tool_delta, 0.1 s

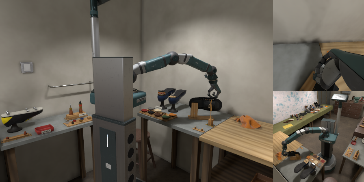R 613 336 1391, -36 92 16, 92 38 -8, 0, tips 18 38 106, 20 50 108, 6 44 63. Base. Camera 495, 0 19 98, 100 0 0

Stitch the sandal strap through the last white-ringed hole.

R483499500500498500500t501504498i501496498m500500500 B500500500
